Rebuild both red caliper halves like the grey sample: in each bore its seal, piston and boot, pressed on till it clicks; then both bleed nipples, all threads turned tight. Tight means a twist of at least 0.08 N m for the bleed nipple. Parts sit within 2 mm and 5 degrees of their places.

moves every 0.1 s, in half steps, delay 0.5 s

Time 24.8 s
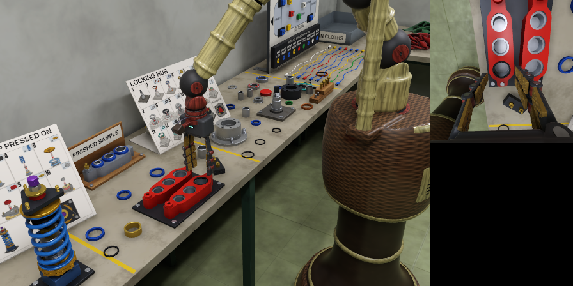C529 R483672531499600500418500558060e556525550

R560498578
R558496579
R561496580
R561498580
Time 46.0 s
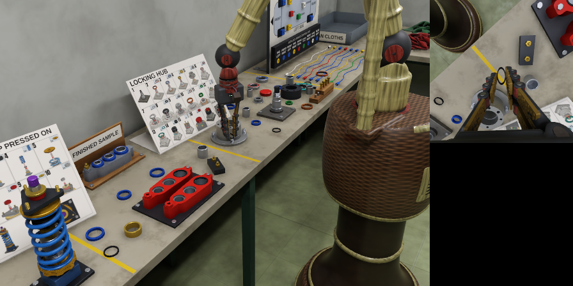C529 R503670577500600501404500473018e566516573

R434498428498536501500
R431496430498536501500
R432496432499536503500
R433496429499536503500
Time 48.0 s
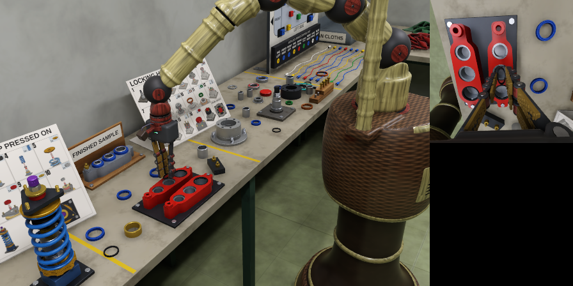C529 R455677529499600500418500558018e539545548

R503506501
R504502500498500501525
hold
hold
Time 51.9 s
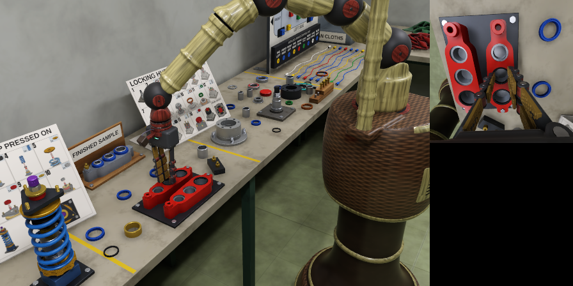C529 R454680529500600500418500558034e539546548

hold
hold
R506492501
hold
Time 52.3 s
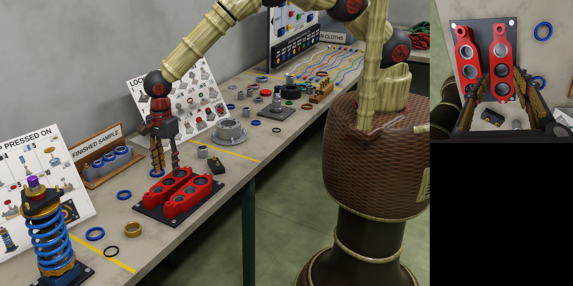C529 R455673529499600500418500558054e540543548

hold
hold
R524486516500500500495
R547476534
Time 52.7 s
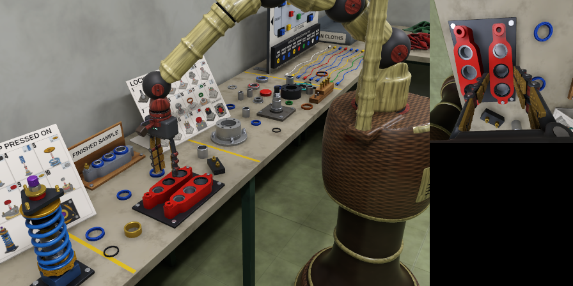C529 R455673529499600500418500558054e540543548

R568476552
R580486561
R585494565
R585498565
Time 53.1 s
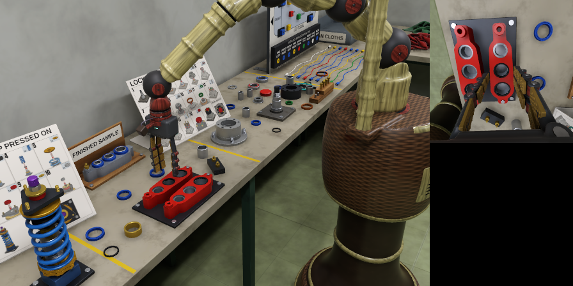C529 R455673529500600500418500558054e542541549

R585498565
R585498565
R585496565
R583496566
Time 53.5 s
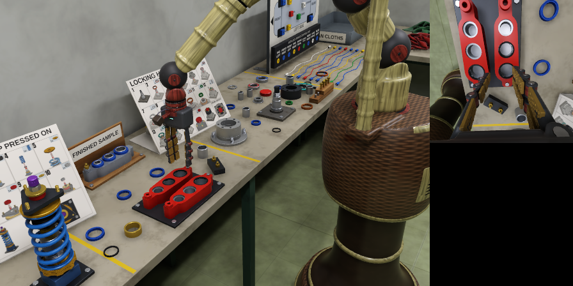C529 R470670541499600499418499558049e551529555

R583496569
R581498570
R577496572
R577496575
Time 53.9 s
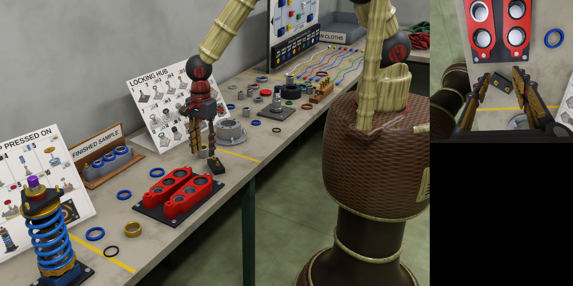C529 R488670555499600499418500558049e560520563

R573496577
R572498578
R568498580
R567496581
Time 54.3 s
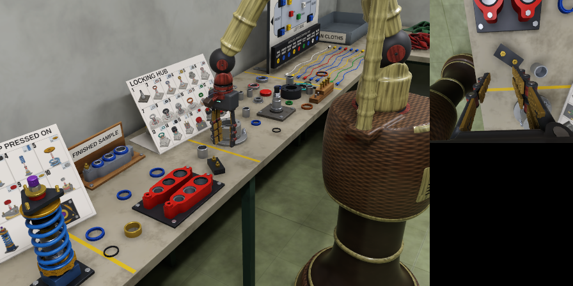C529 R506670571499600499418500558049e568514571

R565496582
R566496584
R564498585
R561496587
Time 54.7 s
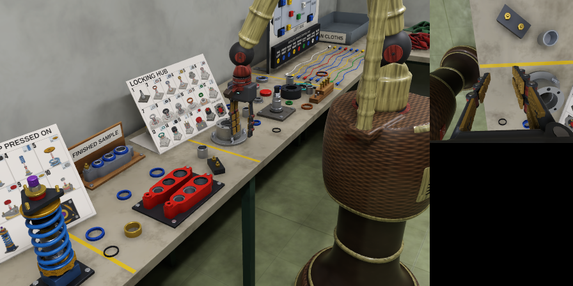C529 R522670588499600499418500558049e576510580

R562498586
R561502584
R558520579502500499500
R551538572
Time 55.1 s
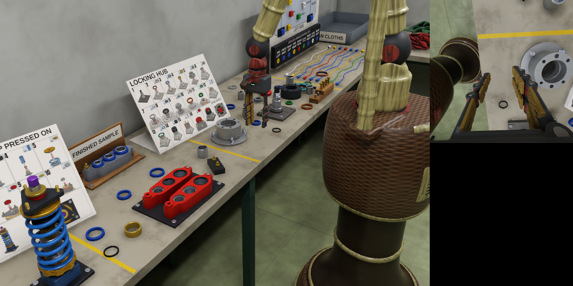C529 R536670606499600499418500558049e584508590

R535554549
R519556526
R508542509
R502520503
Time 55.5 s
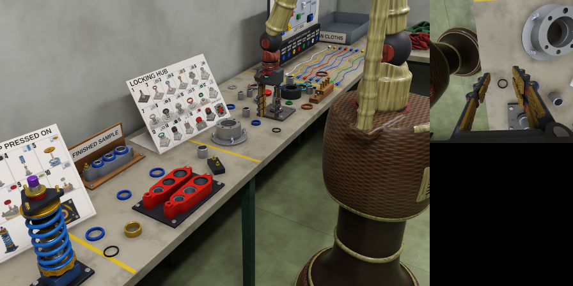C529 R549671624499600499418500558049e589509600

Re484506517
hold
R503498501
hold
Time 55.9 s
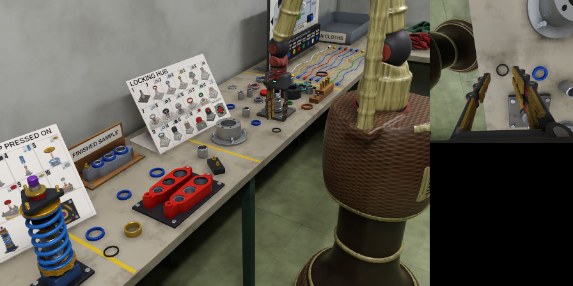C529 R555683634500600499418500558049e585517609

hold
hold
R502498499
R502500499
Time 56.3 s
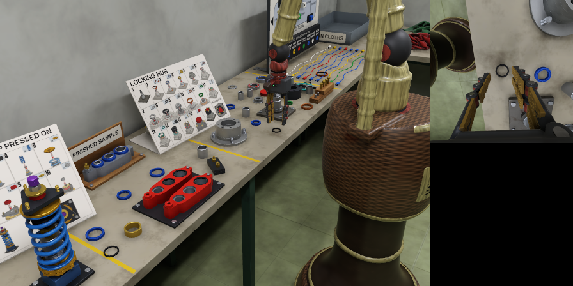C529 R555684634500600500418500558049e584517610

hold
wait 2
R501526502e478524521
R501550502e463544532
R500546500e470540528
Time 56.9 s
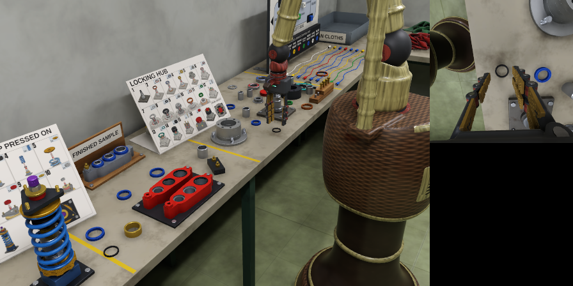C529 R555685634500600500418500558049e584517610

R500520500e485522514
R502502499e494510506
R505502497498500501463e495508508
R504502500498500501500
hold
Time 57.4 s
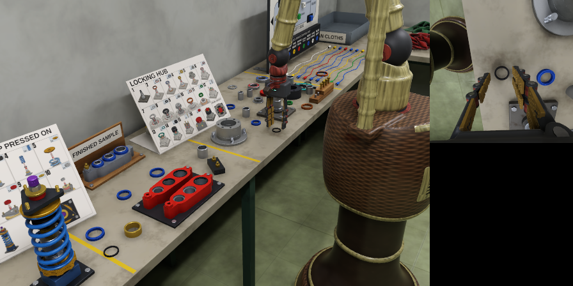C529 R555692634500600499418500558049e579523615

hold
hold
hold
hold
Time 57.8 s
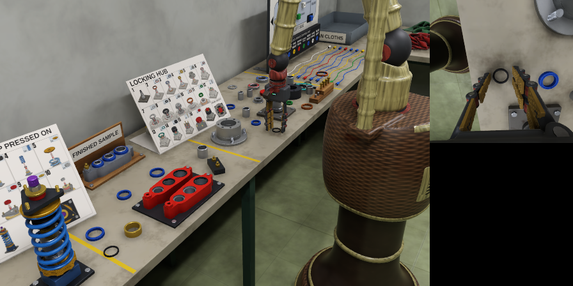C529 R555693634499600500418499558049e579524615

hold
R505500497
hold
R505494497
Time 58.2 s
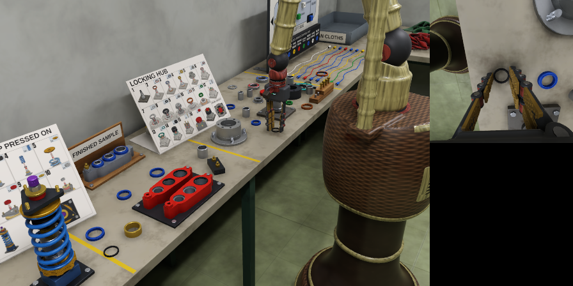C529 R554693634499600500418499558029e579524615

R505482497
R502464499
R502446499
R502450499
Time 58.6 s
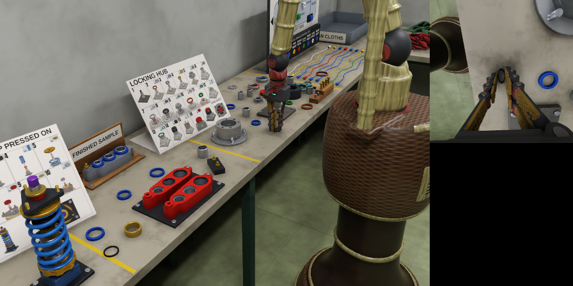C529 R555693634499600500418499558016e579524615

R503472501
hold
hold
hold
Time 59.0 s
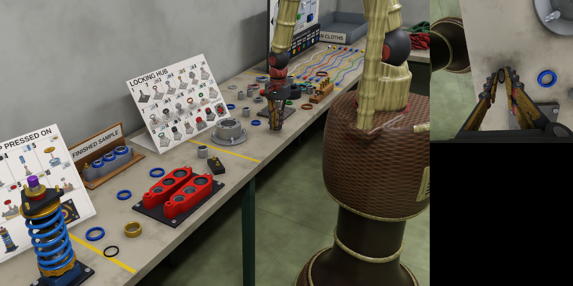C529 R555688634499600500418499558015e582519612

R499468494
R492440484
R476434461
R458446436
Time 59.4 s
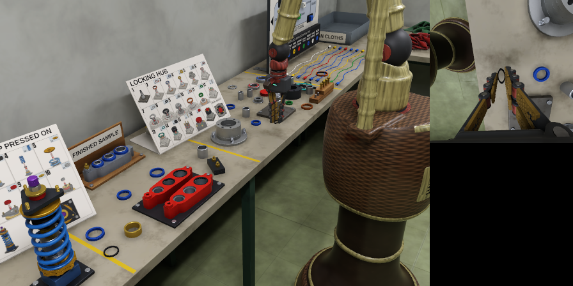C529 R555684634499600499418500558015e584516611

R444468421
R440486417
R440496415
R439498413
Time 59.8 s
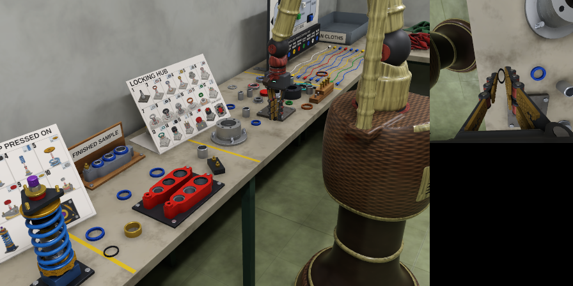C529 R553676631499600500418499558015e588510603

R441498412
R441498412
R439498413
R438498414
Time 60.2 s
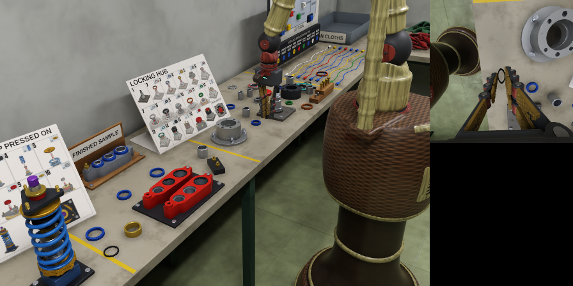C529 R541670614500600500418500558015e583508592

R436498415498500501500
R434498416
R431498418
R429498419
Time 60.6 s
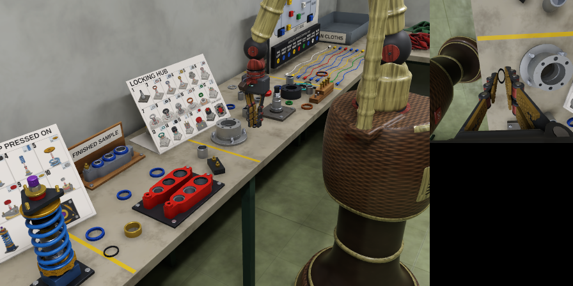C529 R527670595500600500418500558015e576509581

R427498420
R427498423
R426498426
R423496428
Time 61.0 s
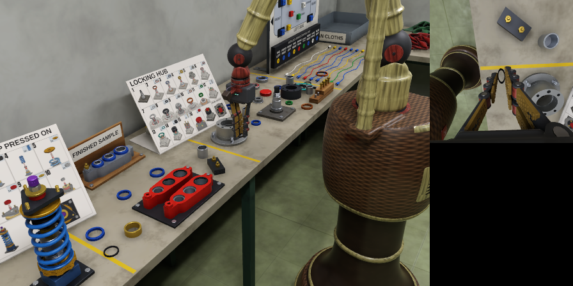C529 R513670577500600500418500558015e569513572

R421498429
R419498430
R420496432
R420496432
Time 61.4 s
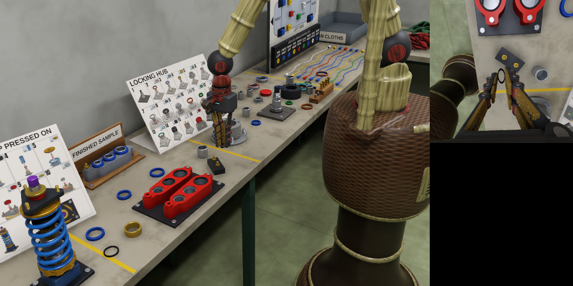C529 R497670560500600500418500558015e561519563

R422496431
R422498431
R420500432
R424504434
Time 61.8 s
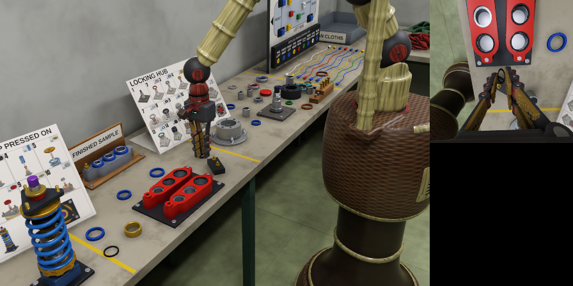C529 R479670544500600500418500558015e552527555

R439516446
R458526462
R478524480
R493512493
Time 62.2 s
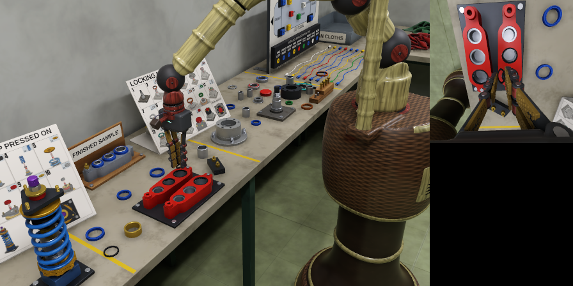C529 R461671529500600500418500558015e542540547

R502502499
hold
hold
hold
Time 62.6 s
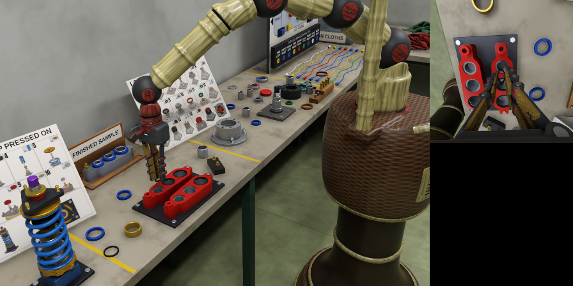C529 R448675519500600500418500558015e536552542

R503508501
R504516500
R506518501
R504512500501500502500
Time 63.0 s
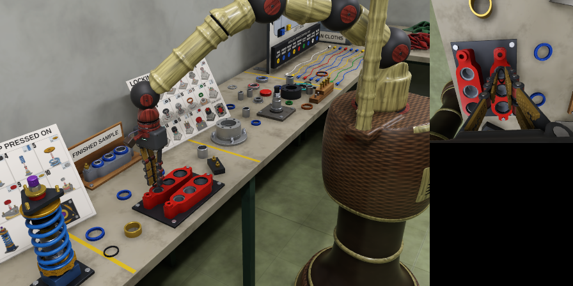C529 R448677518499600499418500558015e536552542

R504508500
R504504500500500500521
hold
hold
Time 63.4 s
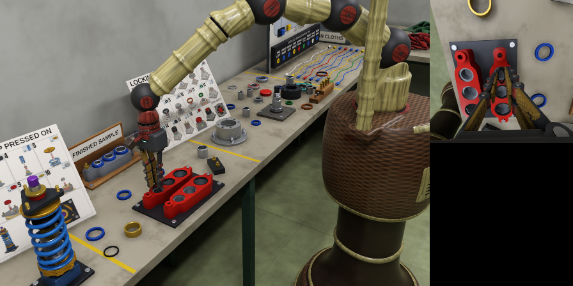C529 R448680518499600499418500558015e535554542

hold
hold
hold
hold
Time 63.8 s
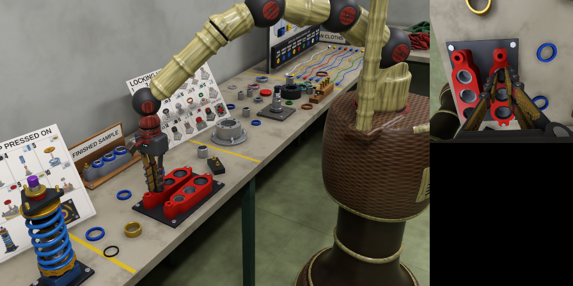C529 R448682518499600500418500558015e535555542

hold
hold
R503490501
R502486499
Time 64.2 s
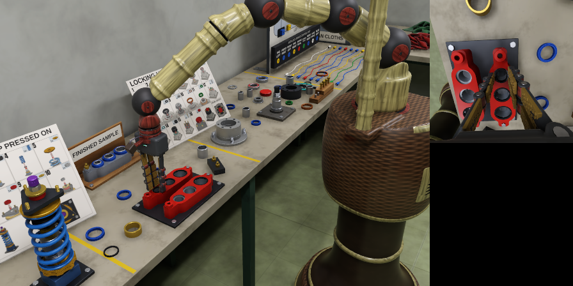C529 R448682518499600499418500558037e535555542

hold
hold
hold
hold
hold
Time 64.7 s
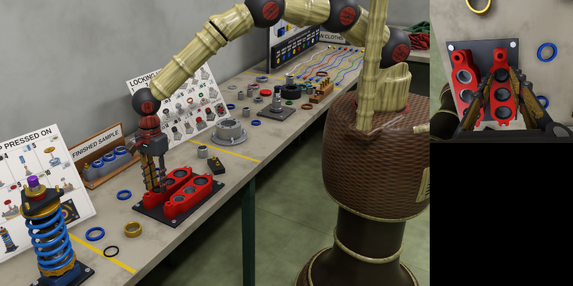C529 R448681518499600499418500558037e535555542

hold
hold
R506494501
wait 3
R502496499500500500484
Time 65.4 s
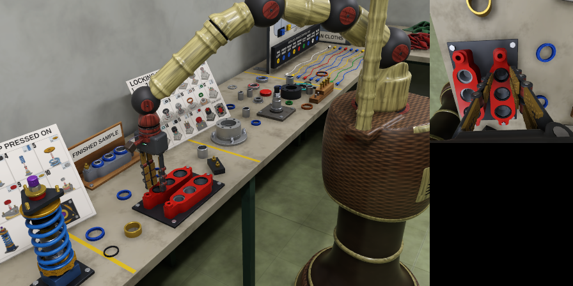C529 R448681518499600499418500558037e535555542

hold
hold
hold
hold
hold
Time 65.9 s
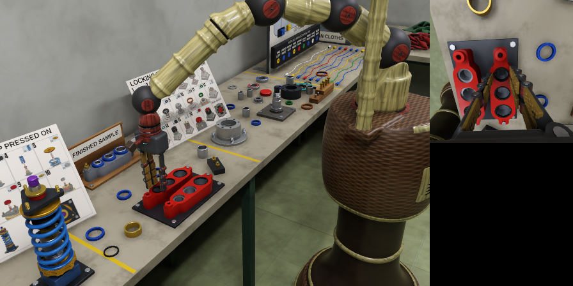C529 R448680518499600499418500558037e535554542

hold
hold
R504498500
R504502500
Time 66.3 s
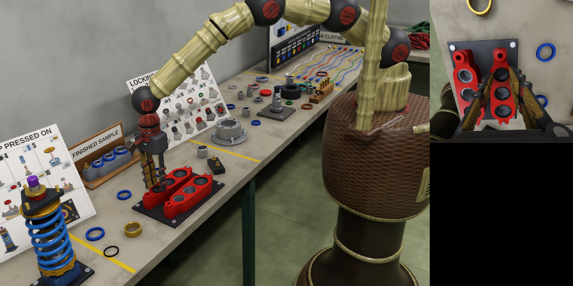C529 R448680518499600499418500558030e535554542

R503506501
R503510501
R503514501
R503520501
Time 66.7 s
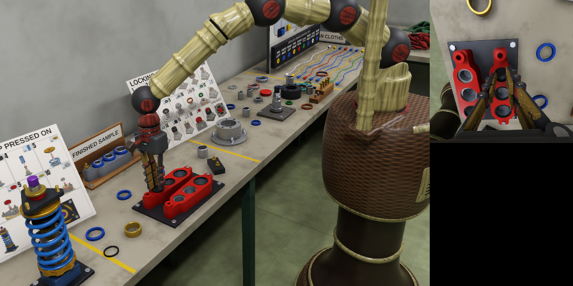C529 R448680518499600499418500558021e535554542

R503522501
R503524501
R503520501500500500504
R503508501
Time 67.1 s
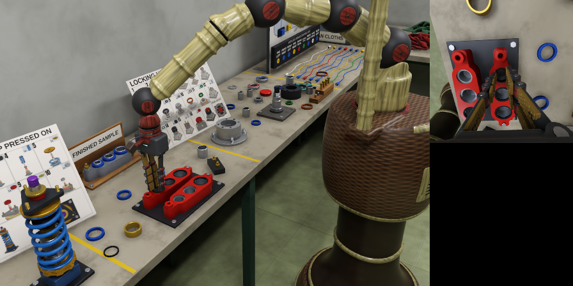C529 R448682518499600499418500558020e535556542

R503488501500500500527
R503460501
R504434500499500503500
R507444500
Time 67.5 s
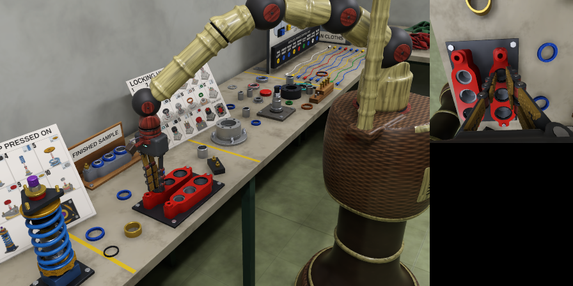C529 R448682518499600500418500558021e534557542

hold
R504498500
hold
hold
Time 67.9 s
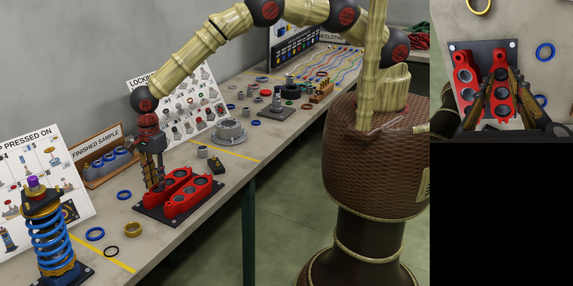C529 R447676518499600500418500558039e536551542

hold
R506466506
R510438513
R519422535
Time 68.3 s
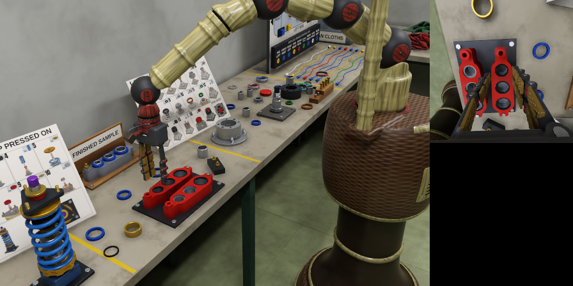C529 R448673518499600500418499558048e537550542

R534432559
R543456581
R548480593
R547494595
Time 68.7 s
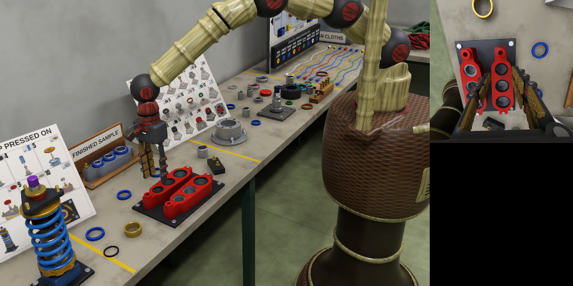C529 R448667519499600500418499558048e539545543

R547496595
R550496596
R552496595
R549496594
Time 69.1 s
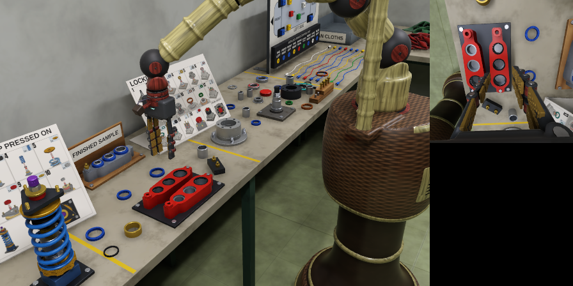C529 R457658536498600499418499558048e546532552

R550496596
R549496594
R549498594
R549496594
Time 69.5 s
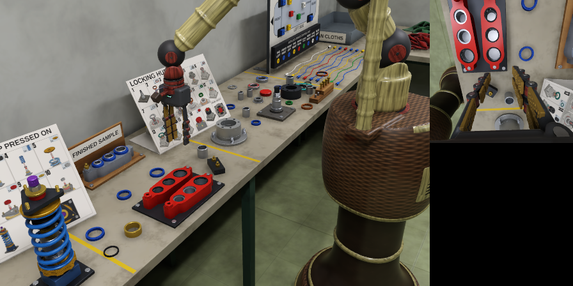C529 R467658557498600499418499558048e552525563

R550496596
R550496596
R549496594
R549496594
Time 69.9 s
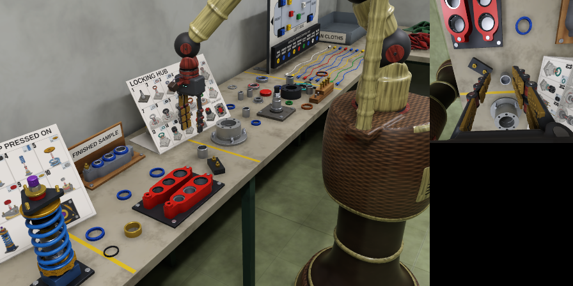C529 R477658578498600499418499558048e558520573

R549496594
R549496594
R549496594
R549496594
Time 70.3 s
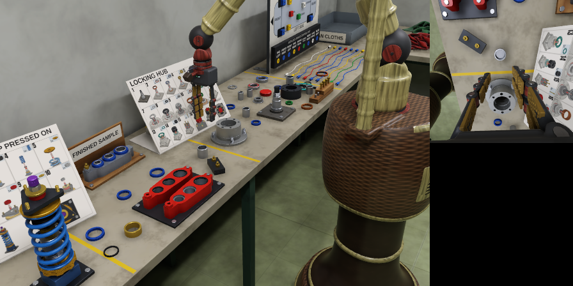C529 R487658599499600499418499558048e564516583

R549496594
R549496594
R547496595
R547496595
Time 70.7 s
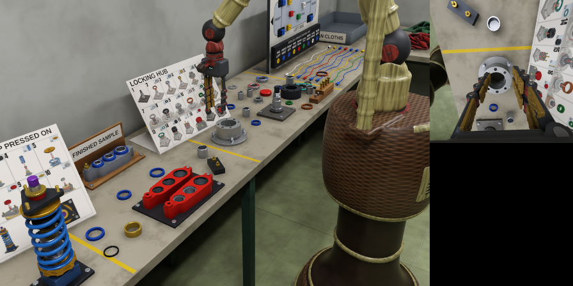C529 R498658620499600499418499558048e569515593

R549496594
R549496594
R548496597
R548498597
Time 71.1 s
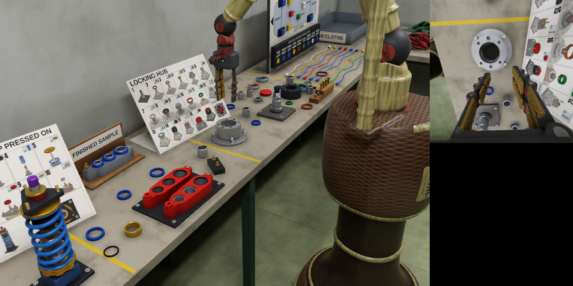C529 R508658641499600499418499558048e574515603

R549498594500500500500
R549496594
R549496594
R549496594
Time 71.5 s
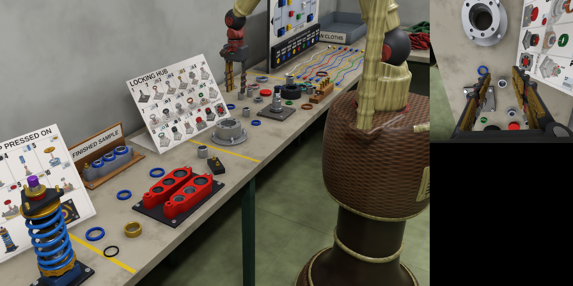C529 R518658662499600499418499558048e579516614

R549496594
R551498593
R554498591
R559496588
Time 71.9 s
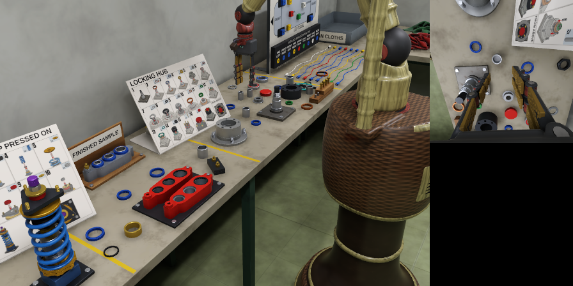C529 R529658683499600499418500558048e583520624

R564496585
R569498582
R572496578
R577496575
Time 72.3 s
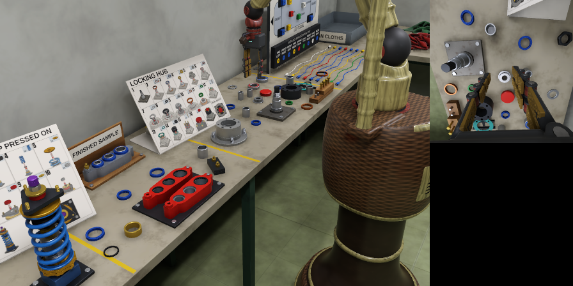C529 R539658704499600499418500558048e588525635

R581496570
R584498563
R584496561
R586496560
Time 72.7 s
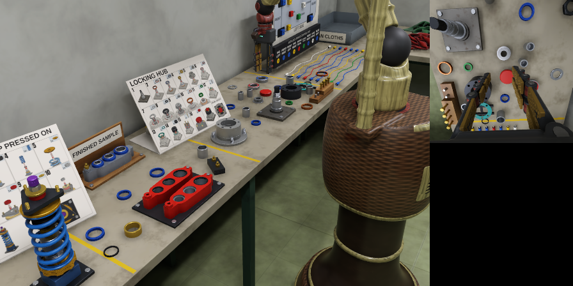C529 R554658722499600499418500558048e595529645

R588496559
R587498557
R587496557
R587496557
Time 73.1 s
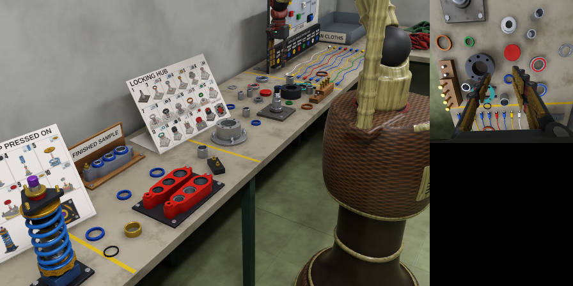C529 R572658737499600499418500558048e604534652

R586502555
R579522552
R570546544
R547572530
